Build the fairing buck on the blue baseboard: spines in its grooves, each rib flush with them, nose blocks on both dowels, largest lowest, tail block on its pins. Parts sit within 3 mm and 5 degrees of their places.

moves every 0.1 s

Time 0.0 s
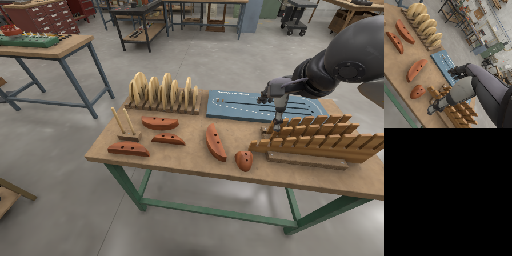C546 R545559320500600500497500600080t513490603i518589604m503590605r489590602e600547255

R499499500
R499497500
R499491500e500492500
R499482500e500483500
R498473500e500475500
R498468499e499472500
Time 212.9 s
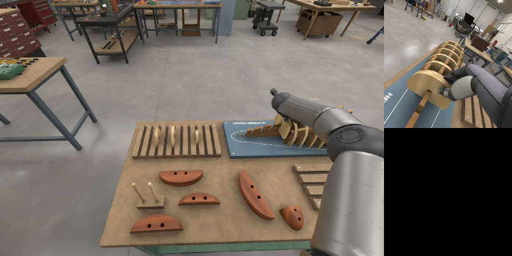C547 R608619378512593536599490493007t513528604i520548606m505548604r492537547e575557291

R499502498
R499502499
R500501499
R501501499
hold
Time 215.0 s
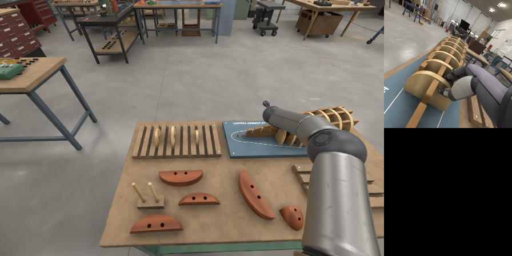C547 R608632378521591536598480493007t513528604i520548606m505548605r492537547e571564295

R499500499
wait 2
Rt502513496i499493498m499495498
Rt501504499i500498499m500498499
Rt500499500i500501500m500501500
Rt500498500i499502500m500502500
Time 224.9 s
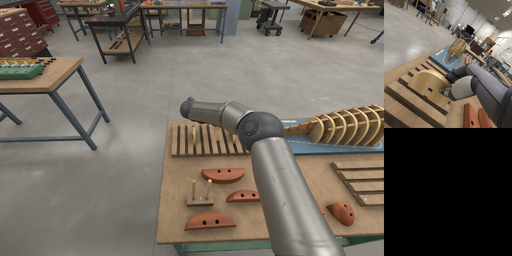C547 R529623376517594530598481504007t512530604i519550605m505550605r492536547e534559303

R564484502
R567486502e545484492
R568487501e544487490
R568487501e543491489
R568487502
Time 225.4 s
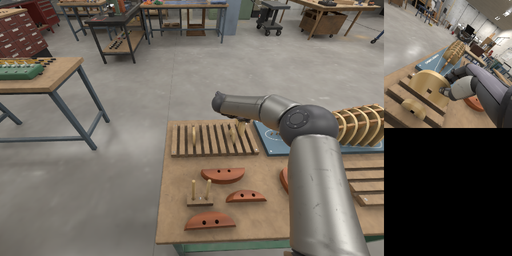C547 R558618377517594530598481504007t512530604i519550605m505550605r492536547e553552299

R567486502
R567487502
R567486502e531500487
R567487502e529504488
R567487501e527506489
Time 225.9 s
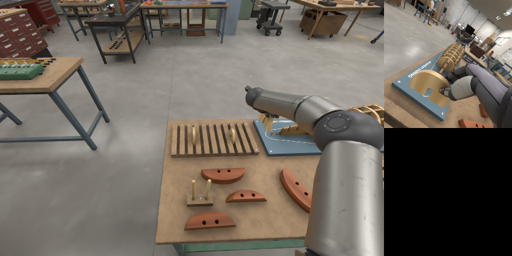C547 R588613379517594530598481504007t512530604i519550605m505550605r492536547e567551294

R566487501e522508491
R560488501e517509493
R550489501e512510496
R531492501
hold
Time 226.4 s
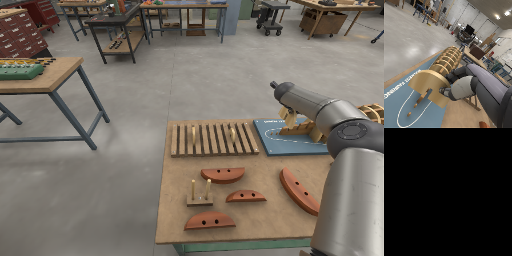C547 R609609380517594530598481504007t512530604i519550605m505550605r492536547e573554291

hold
R499498499
hold
hold
B500496500
B500484500
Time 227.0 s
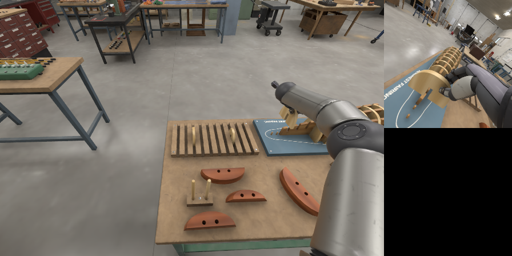C547 R610609380518594530598481504007t512530604i519550605m505550605r492536547e574554291

B500468500
B500455500
B500447500
B501446500
B501453500
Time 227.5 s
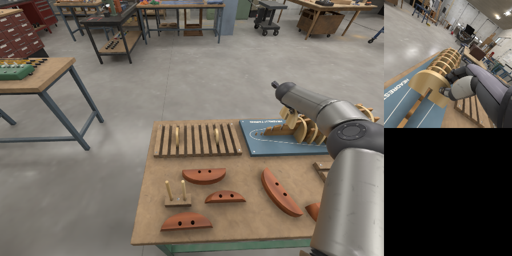C547 R610609380517594530598481503007t512530604i519550605m505550605r492536547e573554291

B500466500
Rt502514495i499492497m500492496 B500482500
hold
hold
hold
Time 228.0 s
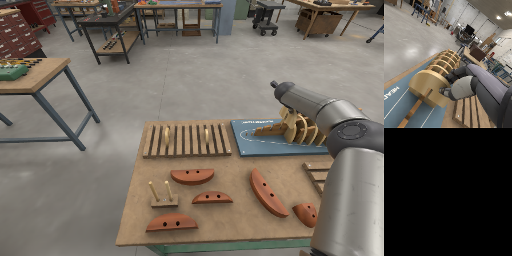C547 R609608380518594530598481504007t512530604i519550605m505549605r492536547e574554291

hold
hold
hold
hold
R498498499
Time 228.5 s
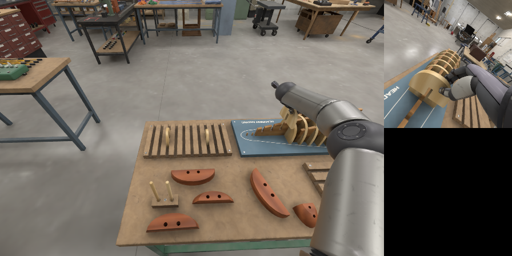C547 R610609380517594530598481503007t512530604i519550605m505549605r492536547e574554291

R498500499501500500500
R499503499502501501500
R498504498503501502500
R498505498503501503500
R498505499503501503500
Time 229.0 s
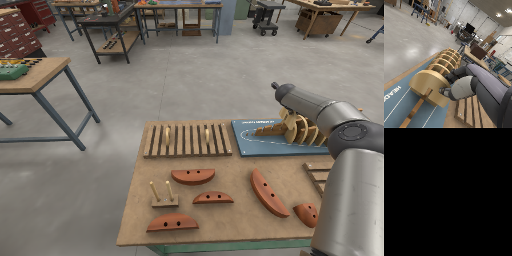C547 R610610380516593532598483502007t512530604i519550605m505549605r492536547e574554291

R498505499503501502500
R498506499
R498506499501500501500
R498506499
R499505499
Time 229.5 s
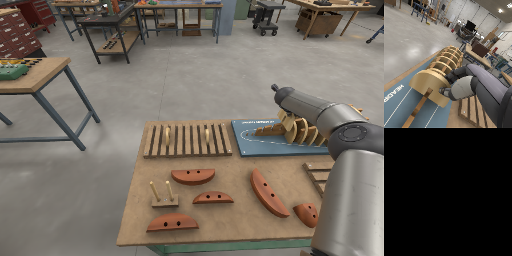C547 R609613380514593535599485501007t512530604i519550605m505549605r492536547e575555291

R499505498
R499505498
R499506498
R499506499
R499505499
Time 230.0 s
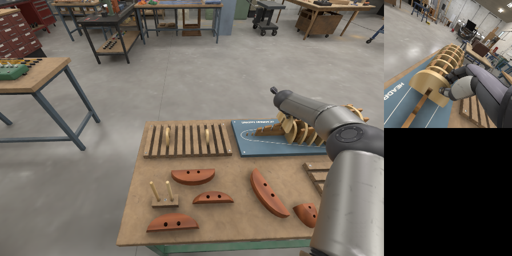C547 R609617380514593535599485501007t512530604i519550605m505549605r492536547e575557292

R499505499
R499505499
R499506499
R499506499
R499506499
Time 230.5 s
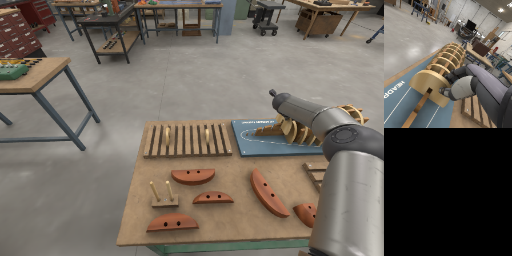C547 R609620380514593535599485501007t512530604i519550605m505549605r492536547e574558292

R499505499
R499505499
R499505499
R499505499
R499504499
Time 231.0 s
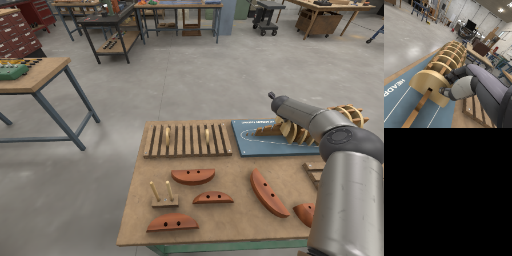C547 R609623380514593534599485501007t512530604i519550605m505549604r492536547e574560293

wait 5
R498498499
hold
hold
R498498498
hold
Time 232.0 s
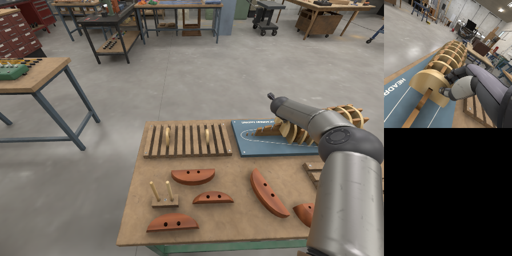C547 R609623380514593535599485501007t512530604i519550605m505549604r492536547e574560293

hold
hold
hold
R500500499
R500501499501499500500
R500502499
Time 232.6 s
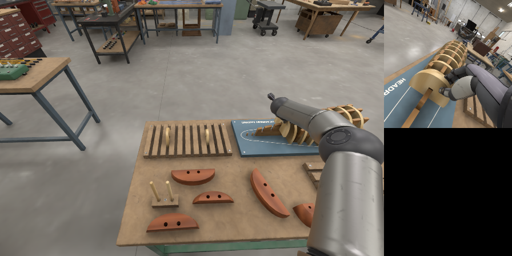C547 R609624380513593535599485501007t512530604i519550605m505549604r492536547e574560293

R500502499
R499502499
R499502499
R500502499
R501501499
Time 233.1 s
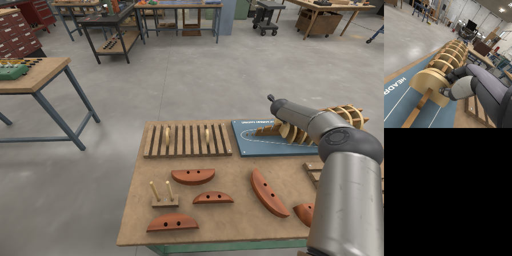C547 R609625380513593535599485502007t512530604i519550605m505549604r492536547e574561293

R501501499
R500501499
R499501499
hold
R498500499
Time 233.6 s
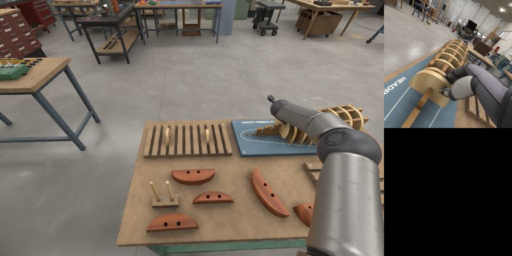C547 R610626380513593535599485502007t512530604i519550605m505549604r492536547e574561293

hold
hold
Ri499492497m500494497
hold
hold
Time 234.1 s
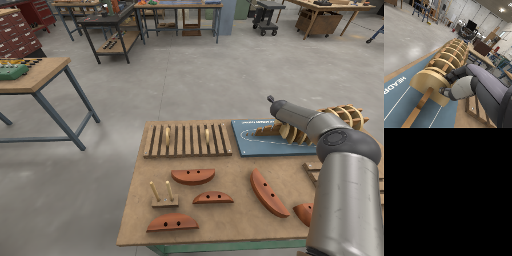C547 R610626380513593535599485502007t512530604i520550605m505550604r492536547e574561293

R499507499
R499514499
R499519499500500499500
R498519499500500497500
R498515499500500495500
